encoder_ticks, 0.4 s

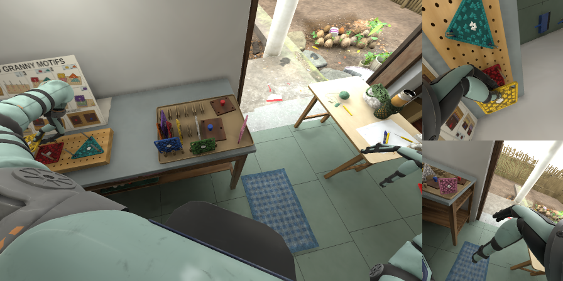R joints 19 22 32 108 110 -138 42, 421 -337 176, -15 40 -91, 94 34 0, 81, tips 13 -10 103, 18 89 104, 3 90 105. L joints 22 78 -38 48 99 -117 -17, 176 746 123, -88 46 -13, -8 13 99, 2, tips 12 -32 105, 18 -46 106, 3 -47 105. Torso joints 284. Base. Head 20 54. Camera 102 26 618, 48 20 -85, 34 -94 -3
2268,2299,2411,3279,3300,482,2527,81,13,-10,103,18,89,104,3,90,105,2294,2935,1614,2593,3180,720,1858,2,12,-32,105,18,-46,106,3,-47,105,284,0,0,2048,2274,2662

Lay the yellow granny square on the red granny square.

2269,2299,2411,3279,3300,482,2527,81,13,-10,103,18,89,104,3,90,105,2270,2939,1619,2618,3159,774,1894,0,14,-42,102,17,-39,103,3,-45,104,284,0,0,2048,2274,2662
